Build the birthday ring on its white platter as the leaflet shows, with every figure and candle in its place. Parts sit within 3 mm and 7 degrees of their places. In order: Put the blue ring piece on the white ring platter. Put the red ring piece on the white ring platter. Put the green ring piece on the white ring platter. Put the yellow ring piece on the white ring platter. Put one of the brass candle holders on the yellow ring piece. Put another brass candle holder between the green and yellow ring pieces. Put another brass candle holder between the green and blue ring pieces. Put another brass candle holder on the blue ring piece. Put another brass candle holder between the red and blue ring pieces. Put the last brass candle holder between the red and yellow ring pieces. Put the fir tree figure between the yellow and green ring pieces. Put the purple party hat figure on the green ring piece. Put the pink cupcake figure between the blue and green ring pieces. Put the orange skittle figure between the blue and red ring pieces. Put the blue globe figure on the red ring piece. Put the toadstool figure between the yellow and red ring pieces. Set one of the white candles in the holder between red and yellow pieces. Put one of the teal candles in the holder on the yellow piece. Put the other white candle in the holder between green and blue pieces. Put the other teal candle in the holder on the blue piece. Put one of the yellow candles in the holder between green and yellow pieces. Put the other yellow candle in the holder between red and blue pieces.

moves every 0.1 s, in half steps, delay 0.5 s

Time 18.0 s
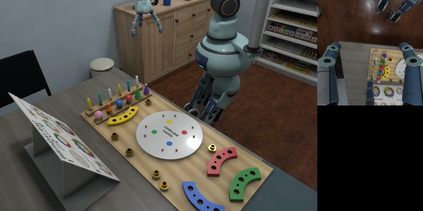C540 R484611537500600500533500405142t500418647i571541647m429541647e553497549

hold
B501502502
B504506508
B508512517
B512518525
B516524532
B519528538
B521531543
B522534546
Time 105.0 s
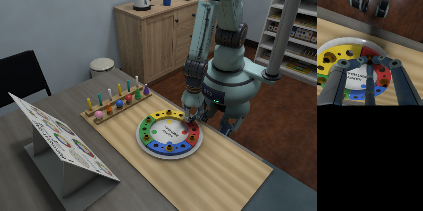C540 R537673435500600500551500414014t500485646i513507646m487507646e553530464

Rt500502499i498499499m502498499
Rt500499500i501501500m499501500
Rt500497500i503502500m497502500
Rt500496500i504502500m496503500
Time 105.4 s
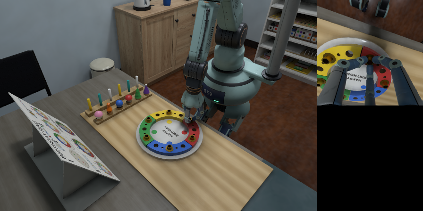C540 R537673435500600500551500414014t500485646i513507646m487507646e553530464

Rm497502500
Rt500498500m497502500
Rt500498500i502501500
R500498500
R495486503500502500500t500499501i501501501m499501501
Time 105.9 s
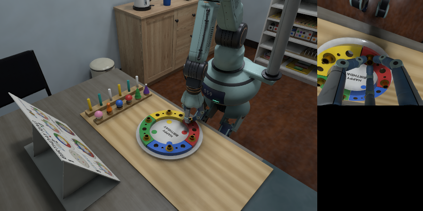C540 R537673435500600500551500414020t500482646i515509646m485508646e553530464

R486472510500506500500t500493501i506504501m494504501
R465466528500514500500
R442464546500524500500t500495500
R420468564500534500500
R406472574500542500500
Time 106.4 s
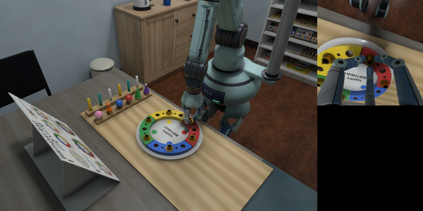C540 R537673435500600500551500414026t500479646i518510646m482510646e553529465

R397476582502546501500
R397480582502544501500
R397484582502544501500
R397486582502546501500
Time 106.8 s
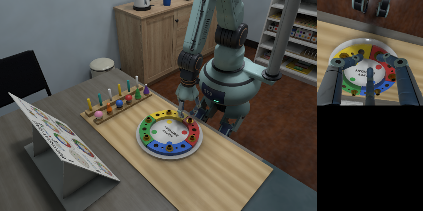C540 R527666443500600499539499408039t500472647i523514647m476514647e553525474

R397488582502546501500
R397492582502544501500
R412500570504538501500
R432508553504530501500
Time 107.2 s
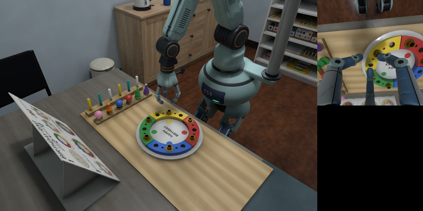C540 R505660460501600499507499400040t500472647i524514647m476514647e546525482

R455516534501520503500
R477518520501510503500
R491512508
hold
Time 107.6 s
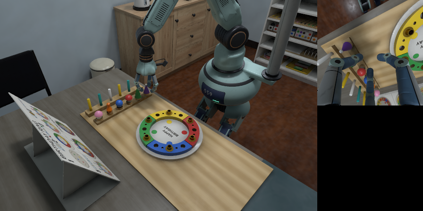C540 R483658477501600499473499404040t500472647i524514647m476514647e536529488

R500500500500500500500
R500500500
R500504500
R500518500
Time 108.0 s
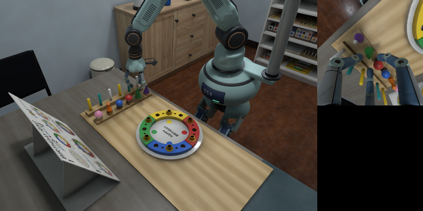C540 R475661484500600500461500408040t500472647i524514647m476514647e531532490

R500532500
R500548500
R500558500t500501499i498499499m502499499
R500548500t500504499i494497498m506497498
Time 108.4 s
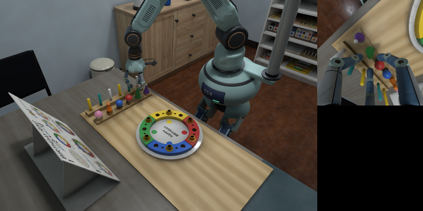C540 R475662484500600500461500408040t500472647i524514647m476514647e531533490

R502532501t500505500i496497500m505497500
R502516501i499499500m501499500
Rt500503499i496498499m504498499
Rt500504500i497498500m503498500
